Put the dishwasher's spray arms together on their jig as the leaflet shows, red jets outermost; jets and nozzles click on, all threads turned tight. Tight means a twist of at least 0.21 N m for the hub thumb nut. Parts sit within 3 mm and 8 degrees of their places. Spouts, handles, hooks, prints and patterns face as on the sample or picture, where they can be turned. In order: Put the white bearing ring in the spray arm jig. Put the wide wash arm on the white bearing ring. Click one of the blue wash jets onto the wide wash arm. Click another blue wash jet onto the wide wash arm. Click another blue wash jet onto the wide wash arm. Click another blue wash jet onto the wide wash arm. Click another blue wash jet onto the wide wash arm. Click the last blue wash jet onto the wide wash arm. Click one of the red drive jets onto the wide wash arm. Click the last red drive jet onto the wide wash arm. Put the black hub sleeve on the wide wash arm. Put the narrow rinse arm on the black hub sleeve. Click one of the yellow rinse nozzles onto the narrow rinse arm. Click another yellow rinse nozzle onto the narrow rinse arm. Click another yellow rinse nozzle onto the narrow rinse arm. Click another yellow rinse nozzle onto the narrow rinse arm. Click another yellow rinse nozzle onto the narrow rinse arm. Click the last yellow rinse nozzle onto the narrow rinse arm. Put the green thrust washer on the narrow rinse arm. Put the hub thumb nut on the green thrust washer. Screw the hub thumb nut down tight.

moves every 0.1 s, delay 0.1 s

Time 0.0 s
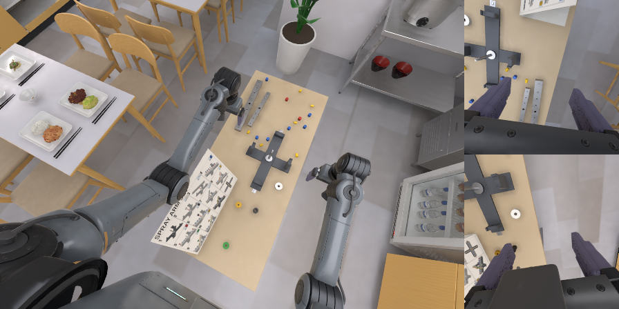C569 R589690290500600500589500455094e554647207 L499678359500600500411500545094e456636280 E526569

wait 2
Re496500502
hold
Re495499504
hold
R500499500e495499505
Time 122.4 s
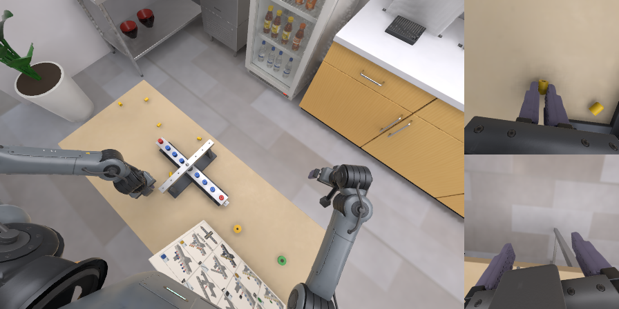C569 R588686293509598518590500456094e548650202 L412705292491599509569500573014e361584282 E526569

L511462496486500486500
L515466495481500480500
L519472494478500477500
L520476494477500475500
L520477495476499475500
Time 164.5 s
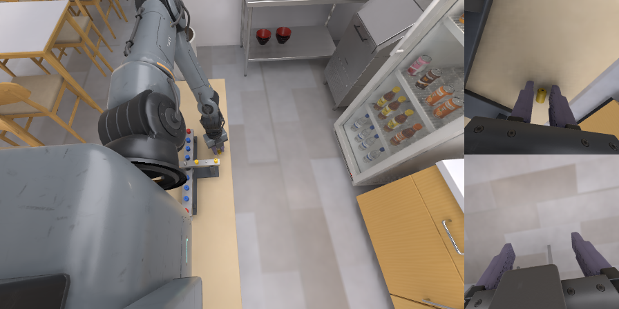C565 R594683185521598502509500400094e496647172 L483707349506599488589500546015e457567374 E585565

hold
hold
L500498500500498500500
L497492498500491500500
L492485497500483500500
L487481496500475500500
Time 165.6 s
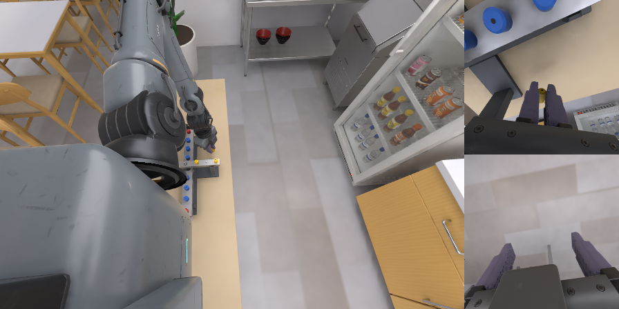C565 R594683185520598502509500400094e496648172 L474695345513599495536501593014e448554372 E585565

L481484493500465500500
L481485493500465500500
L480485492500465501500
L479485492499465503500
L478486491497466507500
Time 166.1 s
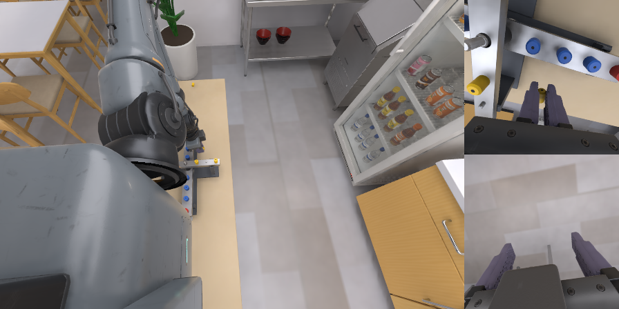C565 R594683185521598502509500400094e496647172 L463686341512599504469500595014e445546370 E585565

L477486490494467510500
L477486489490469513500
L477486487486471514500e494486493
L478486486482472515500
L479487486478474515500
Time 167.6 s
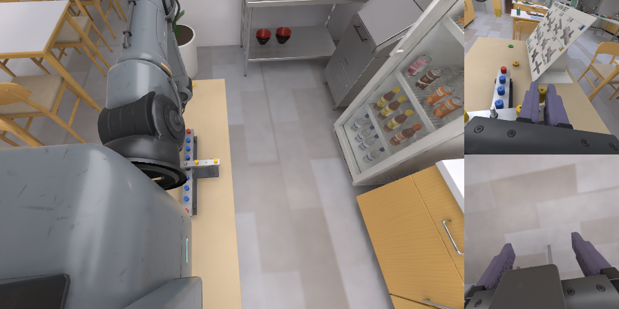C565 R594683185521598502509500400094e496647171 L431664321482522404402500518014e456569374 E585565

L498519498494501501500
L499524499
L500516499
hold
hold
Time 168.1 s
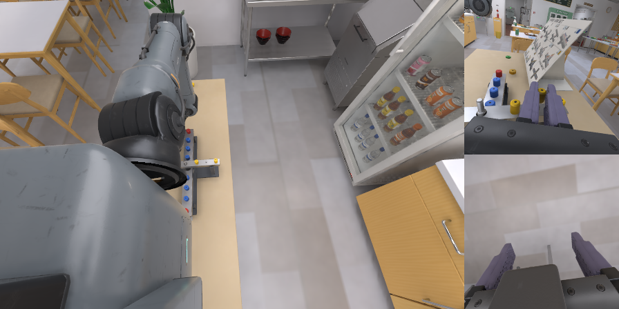C565 R594683185521598502509500400094e496647171 L431672319481514403402500519014e458581373 E585565

hold
hold
L499504500
L499508501
L500508501
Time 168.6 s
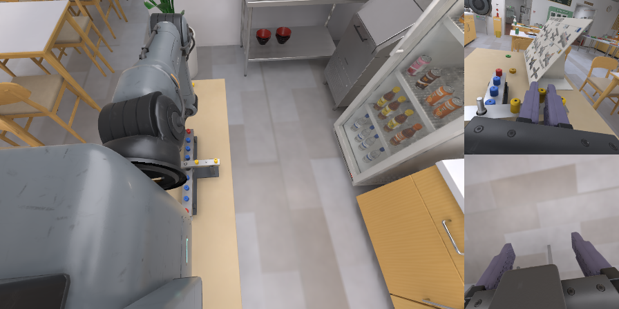C565 R594683185521598502509500400094e496647172 L430673320481514403402500519014e459582373 E585565

L500506501
L500504500
L500504500
L500503500500500500500
hold
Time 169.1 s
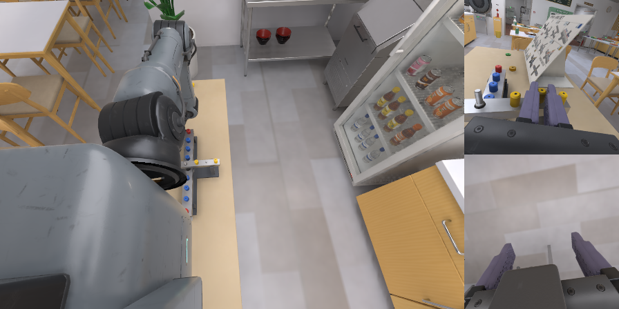C565 R594683185521598502509500400094e496647171 L430676320481513403402500519014e459585372 E585565

hold
L500506500
L500510500
L500512499
L500514499
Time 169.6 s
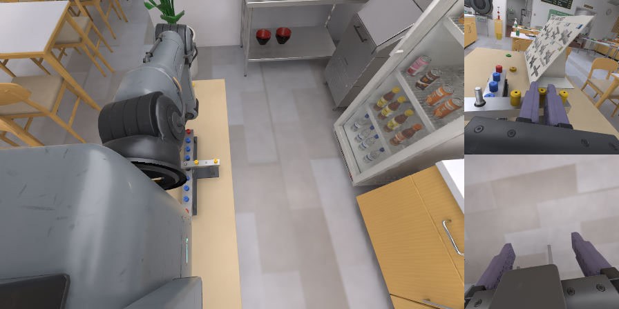C565 R594683186521598502509500400094e496647171 L430677320482511402402499518014e460588371 E585565

hold
hold
hold
L500505500
L500501500503501499513
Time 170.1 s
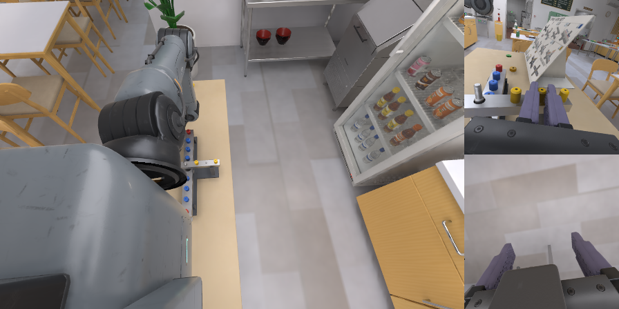C565 R594683185520598502509500400094e496648171 L430678320482511402402500518014e460588371 E585565

L500500500
hold
hold
hold
hold
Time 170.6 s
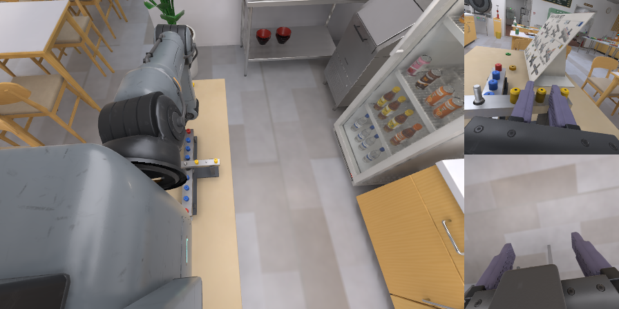C565 R594683185521598502509500400094e496647172 L430677320481513403402500519027e459587372 E585565

L501499502502500499500
L501493510507500498500
L502487521512500498500
L503489537520500496500
L505496548526502494510
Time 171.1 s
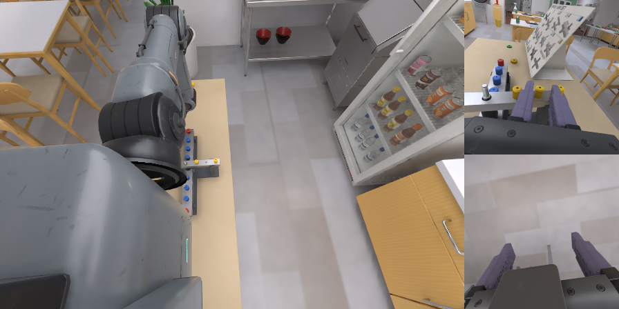C565 R594683185521598502509500400094e496647172 L431674329482532407402500519027e456570374 E585565

L504501554527507494500
L503504554526513493500e490463496
L503505553523518492500
L501505552520522491500
L501506551517526491500
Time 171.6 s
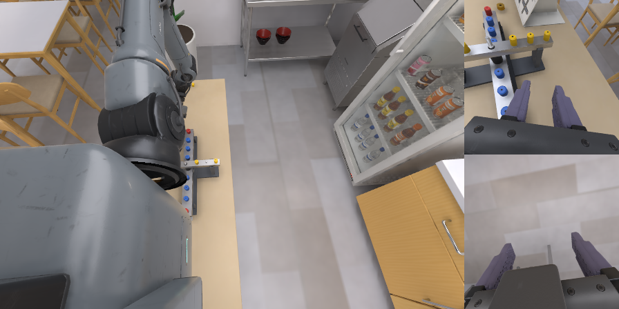C565 R594683185521598502509500400094e496647172 L433675359470573439411501545037e452550372 E585565

L502506550515528491500
L503506549512530490500
L503506548509531490500
L504507547507532491500
L504507546505532492500
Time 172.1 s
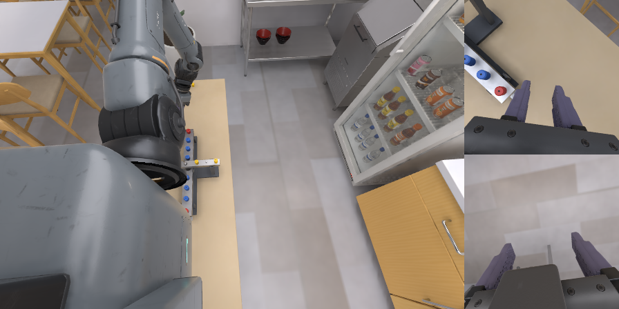C565 R594683185521598502509500400094e496647171 L434678386461589477450501587037e454546372 E585565

L504506544503533493500
L504506544502534495500
L504506543501534497500
L504507542500534499500
L504507542500534500500
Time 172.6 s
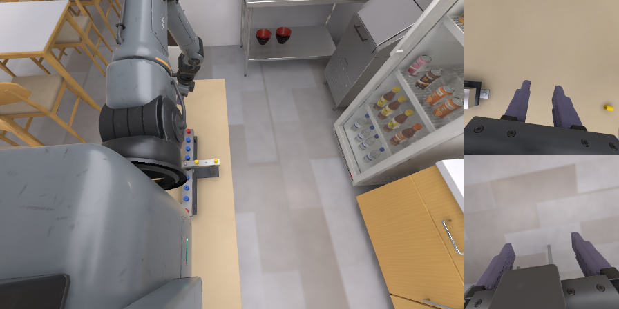C565 R594683185521598502509500400094e496647172 L437682410463593504512501599037e457550373 E585565

L504506541500535500500
L505506541500535500500
L506507540500535500500
L506508539500535500500
L505508538501535499500
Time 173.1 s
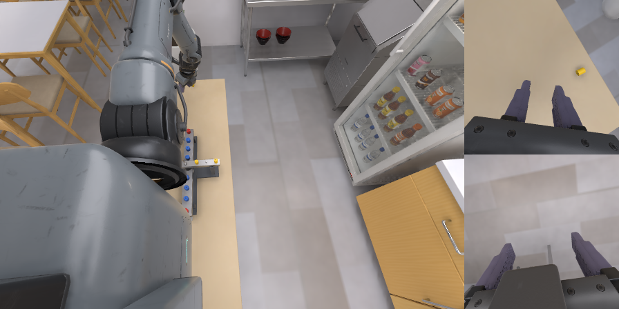C565 R594683185521598502509500400094e496647172 L440686433473593526571501570037e458557374 E585565

L505508537501535499500
L506508537500535500500
L507510536500535500500
L507511534500533499500
L504512526500527500500
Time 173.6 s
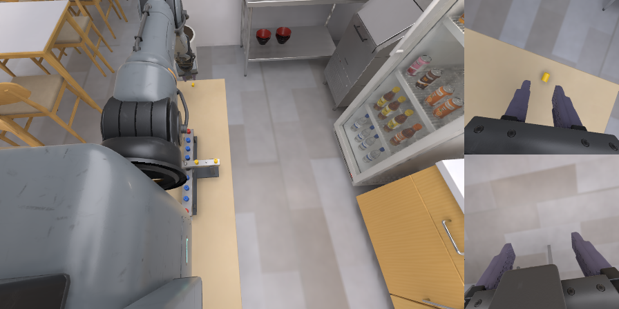C565 R594683185521598502509500400094e496647172 L443691453495593537599500512037e456572374 E585565

L503512517500520500500
L502508508500511500500
hold
hold
hold
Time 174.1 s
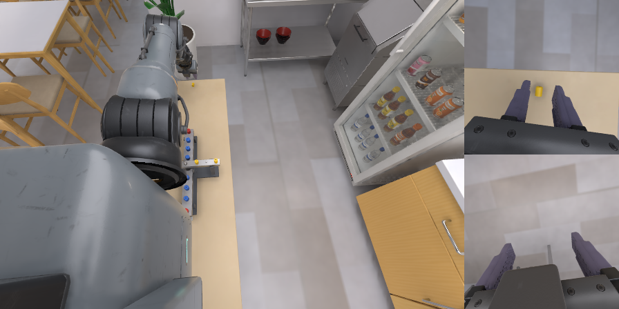C565 R594683185521598502509500400094e496647172 L444694458502593537600501493037e454582372 E585565

L500500500
hold
L500501500
L500508500500499499500
L499516499
L499520498500498500500
L499519499
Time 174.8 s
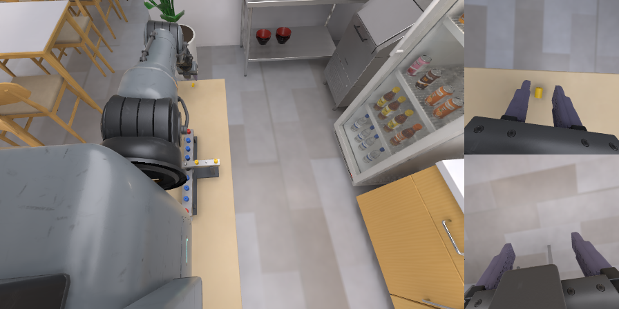C565 R594683185521598502509500400094e496647171 L443699458502593537600500494037e453589370 E585565

L500518500501498500500
L499517500501498500463
L500510500
L500503500
hold
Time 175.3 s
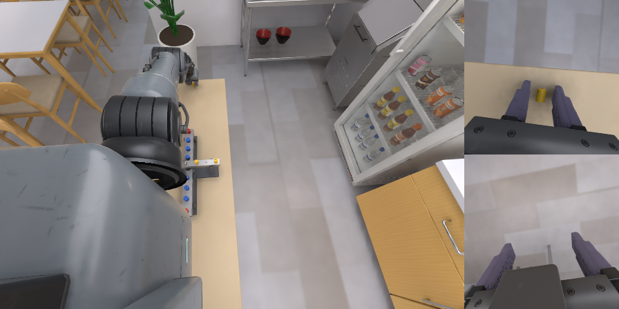C565 R594683185521598502509500400094e496647172 L443707457501593538600500497023e453600366 E585565

hold
hold
L500499499500501500500
L501493494500506500500
L502486487500511500500
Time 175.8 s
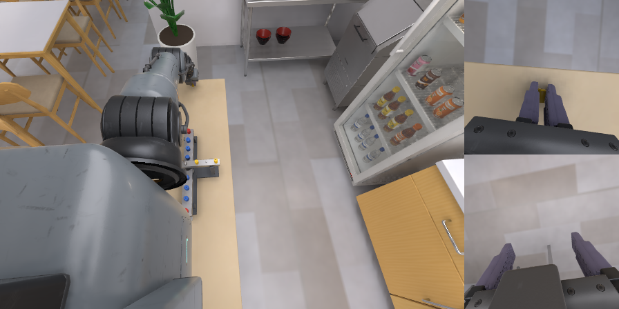C565 R594683185521598502509500400094e496647172 L444706457502593538600500495014e453595368 E585565

L503484478499517500500
L505487465499525500500
L506491455499531500500
L505495452499534500500
L505499452499535499500
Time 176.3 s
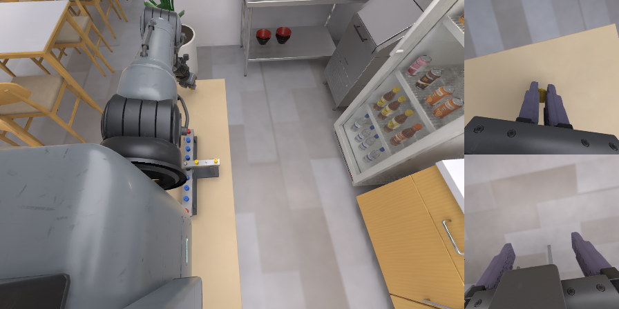C565 R594683185521598502509500400094e496647171 L446699440517593533588501453014e454574373 E585565

L505503451500536499500
L505508456500532500500
L504514467499524500500
L502517479499515500500
L500515491500507500500
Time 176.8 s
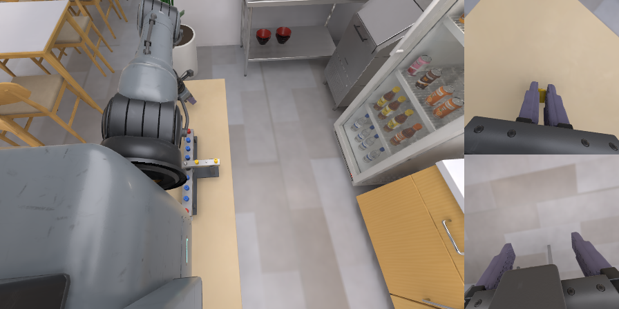C565 R594683185521598502509500400094e496647172 L448703418532593519551500414014e452576373 E585565

L501510498
hold
hold
hold
hold
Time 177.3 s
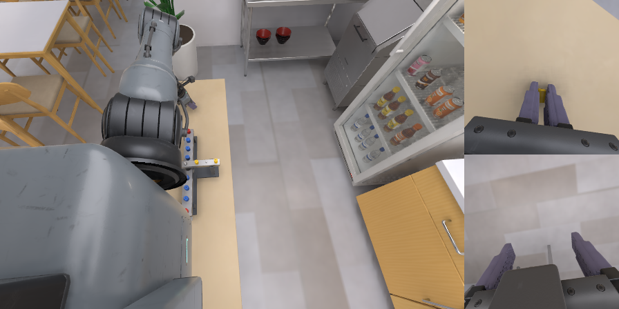C565 R594683185521598502509500400094e496647172 L448706416533593518547500412014e452579372 E585565

L500500500500500500520
hold
hold
hold
hold
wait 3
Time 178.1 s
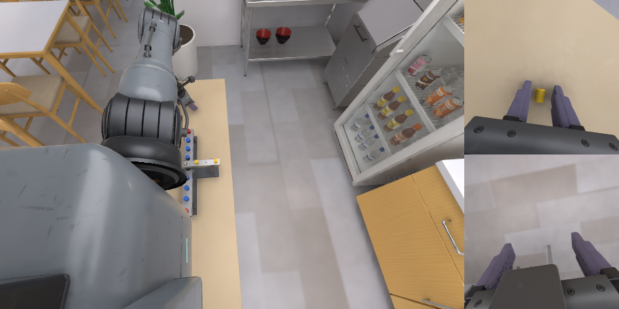C565 R594683185521598502509500400094e496647172 L448706416533593518547500412034e452579372 E585565

L500497500498500502500
L499491501495500508500
L499486502493500515500
L500485500490500521500
L499488498488500522500
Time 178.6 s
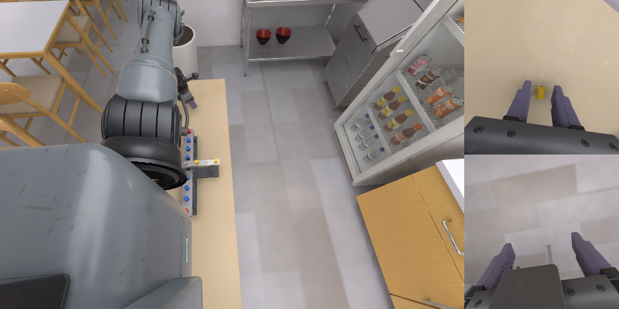C565 R594683185521598502509500400094e496647171 L448701417513599508547501412034e456568374 E585565

L499493498490500517500
L499497499494499511500
L499499499497499505500
L500500500
hold
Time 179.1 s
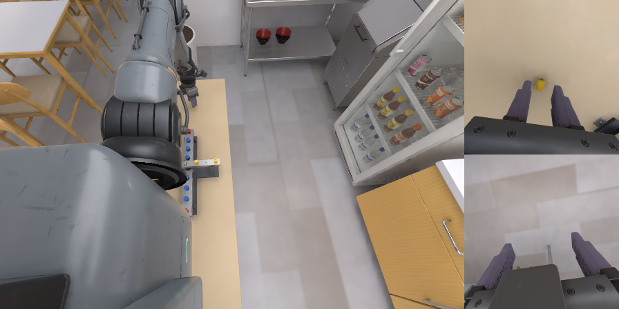C565 R594683185521598502509500400094e496647171 L448699416496600498548500412034e458565374 E585565

hold
hold
L500508501
L500516501500501500500
L501519500
L501517501500500500466
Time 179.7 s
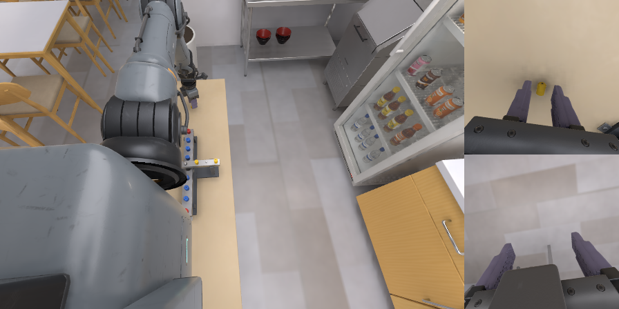C565 R594683185521598502509500400094e496647171 L448705417496600498547500412034e457571374 E585565

L501510501
hold
hold
hold
hold
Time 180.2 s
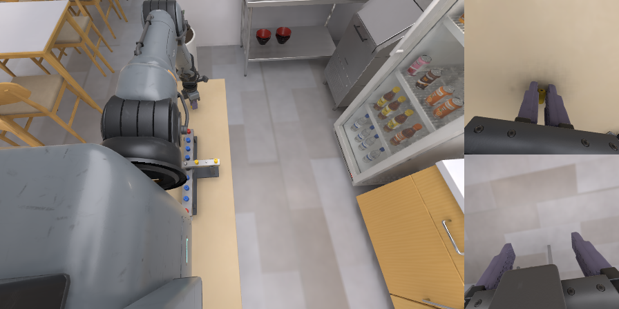C565 R594683185521598502509500400094e496647171 L448707417496600498548500412014e457574374 E585565

L500499498500502500500
L502491491500507500500
L505483481500514500500
L508479470500522500500
L510479461500527500500
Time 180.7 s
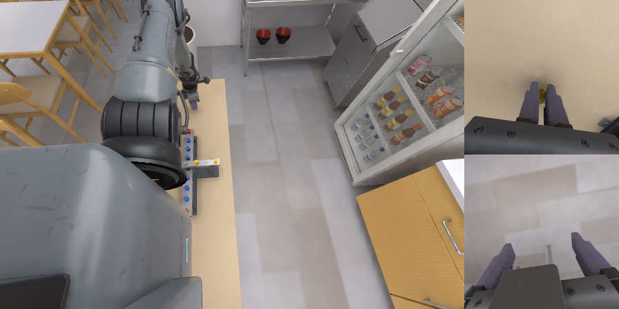C565 R594683185521598502509500400094e496647171 L450701409495600499528501404014e458563374 E585565

L512480457500530496500e504466498
L513482457499530492500e502472497
L514484457498529488500e503479497
L515485457496528484500e500485497
L515485457494526481500e500495499
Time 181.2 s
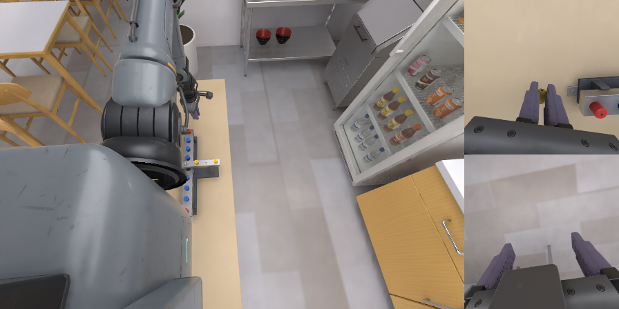C565 R594683185521598502509500400094e496648171 L457692385512599497473500404014e460548373 E585565

L515486457491525480500e499501500
L514486457488525480500
L514487456486524479500
L512486456484523480500
L511486456481522481500
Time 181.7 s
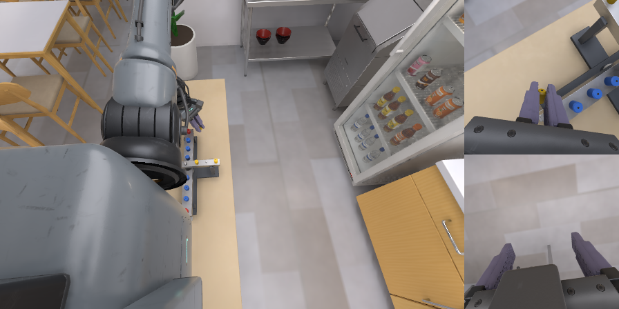C565 R594683185521598502509500400094e496647172 L465683361539585464432500426014e459552373 E585565

L510486457479522482500
L509486457478521483500
L509486457476519484500
L509486458473517486500
L508487458472514487500
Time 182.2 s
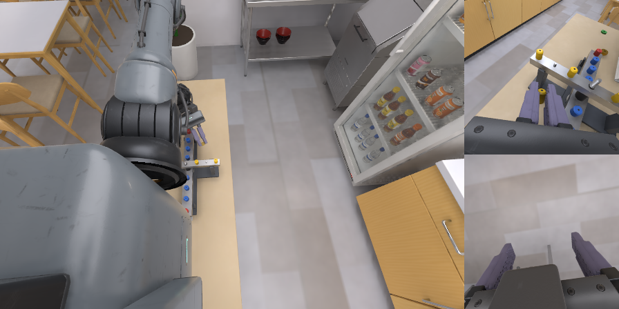C565 R594683185521598502509500400094e496647171 L470675337538545419410500457014e456566374 E585565

L509488460472511488500
L508493468476507491500
L505499478482503494500
L501501488490500497500
hold
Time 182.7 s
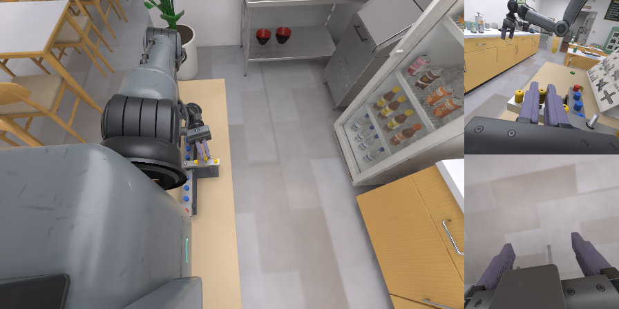C565 R594683185521598502509500400094e496647172 L473673322532506405405500468014e450591369 E585565

hold
hold
hold
hold
L499503500
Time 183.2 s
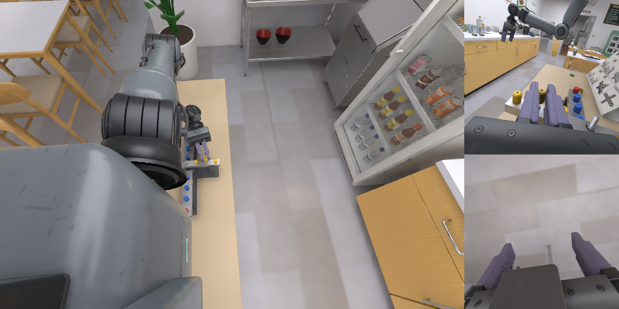C565 R594683185521598502509500400094e496647172 L474672323533505406406500467014e450592369 E585565

L499506500
L499507499e493505498
L500506500
L500505501
L500504500
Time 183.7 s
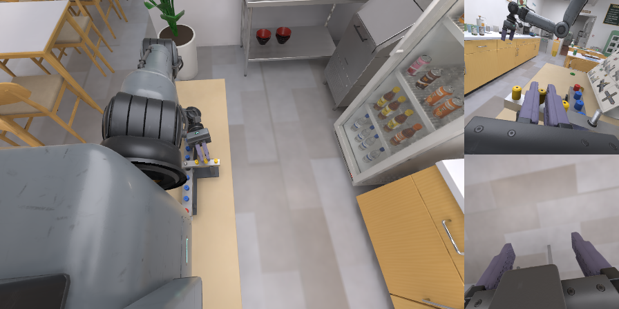C565 R594683185521598502509500400094e496647171 L473676323533505406406500467014e448594368 E585565

hold
hold
L499505500
L499509500e496504498
L499511499e496504498
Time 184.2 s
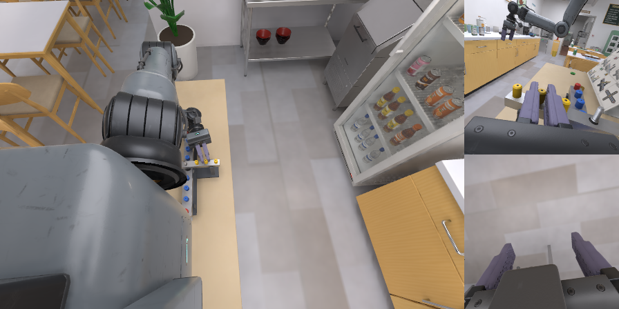C565 R594683185521598502509500400094e496648171 L473677323533504406405500467014e447596367 E585565

L498511499e497504498
L498510499
L498510499
hold
hold
L499505499
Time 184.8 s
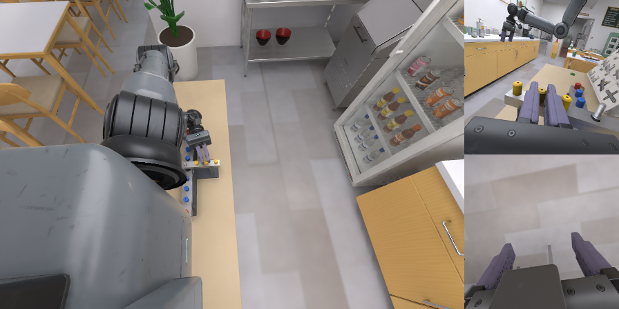C565 R594683186521598502509500400094e496648171 L473678322533503405405501467014e444597365 E585565

L500501500503500502513
L500500500
hold
hold
hold
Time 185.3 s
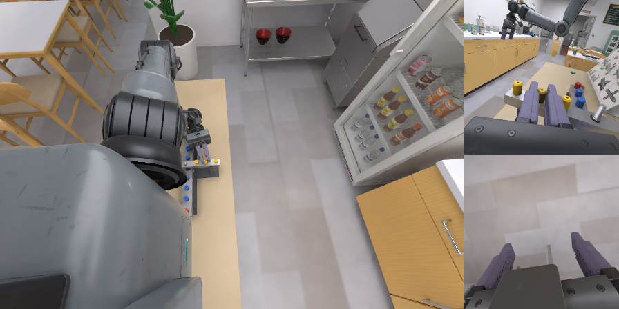C565 R594683185521598502509500400094e496647172 L473677322533505406405500467027e447594367 E585565

L500500500500500500500
L500498500
L499487500
L500476501
L501472501
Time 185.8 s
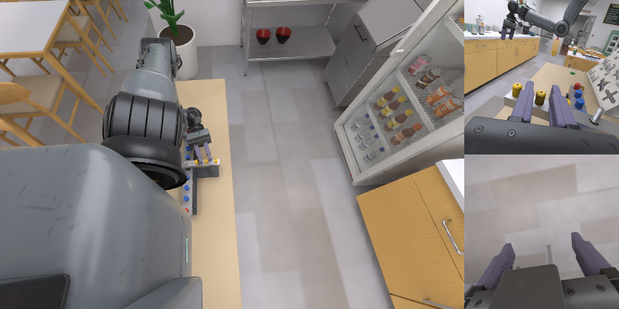C565 R594683185521598502509500400094e496647172 L473673322533505406405500467027e449589370 E585565

L502474497
L507483487502501500500
L514493476504502501500
L520498466506503502500
L522500459507505503500
